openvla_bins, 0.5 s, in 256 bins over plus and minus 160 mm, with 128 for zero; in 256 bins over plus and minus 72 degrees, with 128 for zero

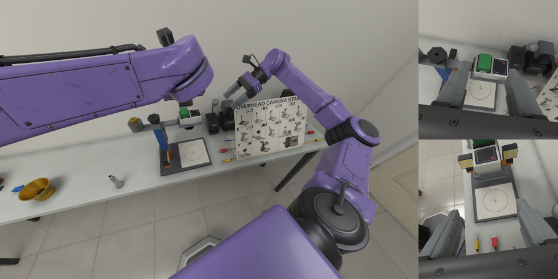R 88 -164 584, -75 56 34, -25 -73 64, 74. L -81 -137 414, -20 -15 97, 97 -19 16, 50. Base. Camera 659, 0 -66 -75

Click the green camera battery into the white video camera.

done
